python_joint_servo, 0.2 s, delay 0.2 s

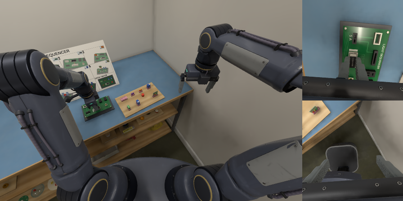R joints -9 9 10 95 -21 83 22, 403 -190 252, 0 0 -100, 0 -100 0, 110. L joints -16 32 -40 101 2 46 100, 451 326 44, 0 0 -100, 88 48 0, 13. Torso joints 446. Camera 47 0 651, 60 0 -80, -1 -100 0
right.servo_j([-0.155, 0.164, 0.170, 1.653, -0.361, 1.452, 0.390])
right.gripper.move(0.110)
left.servo_j([-0.282, 0.562, -0.697, 1.763, 0.027, 0.811, 1.742])
left.gripper.move(0.013)
torso.move(0.446)

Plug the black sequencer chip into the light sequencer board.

right.servo_j([-0.154, 0.165, 0.169, 1.654, -0.361, 1.450, 0.390])
left.servo_j([-0.284, 0.560, -0.698, 1.760, 0.025, 0.819, 1.742])
left.gripper.move(0.028)
